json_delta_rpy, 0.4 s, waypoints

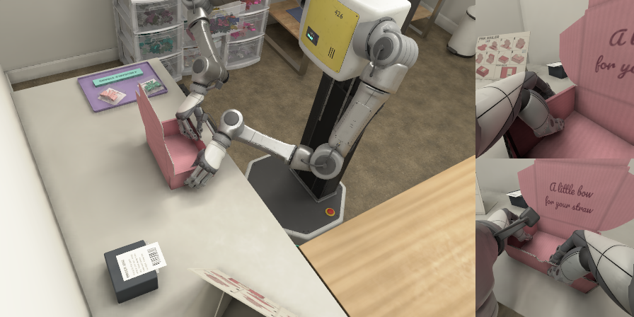R 562 -39 54, -9 48 -87, 100 6 -7, 0, tips 17 42 134, 25 56 135, 7 55 134, -11 54 130. L 663 108 38, 63 -8 -77, -47 -83 -29, 30, tips 14 -22 133, 21 -72 134, 7 -66 135, -11 -66 132. Base. Camera 1047 842 1095, -41 -52 -75, -86 50 11

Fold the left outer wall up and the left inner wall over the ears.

{"right": {"position": {"x": -1.4, "y": -1.3, "z": -12.3}, "rotation": {"roll": -0.5, "pitch": 0.5, "yaw": 0.0}, "thumb": {"thumb_x": 3.9, "thumb_y": 34.5, "thumb_z": -18.5}, "index": {"index_x": -5.0, "index_y": -20.7, "index_z": -10.8}, "middle": {"middle_x": -1.5, "middle_y": -7.4, "middle_z": -3.8}, "ring": {"ring_x": 0.0, "ring_y": -2.0, "ring_z": -0.8}}, "left": {"position": {"x": 0.8, "y": -0.2, "z": -0.9}, "rotation": {"roll": 0.0, "pitch": 0.1, "yaw": 0.0}, "grip": 0.57, "thumb": {"thumb_x": -1.7, "thumb_y": 12.0, "thumb_z": 0.3}, "index": {"index_x": 3.8, "index_y": -14.2, "index_z": 0.8}, "middle": {"middle_x": -0.1, "middle_y": -21.2, "middle_z": 0.6}, "ring": {"ring_x": 0.0, "ring_y": -20.7, "ring_z": 0.0}}, "base": {"forward": -0.1, "left": 0.1, "turn_left": 0.0}}
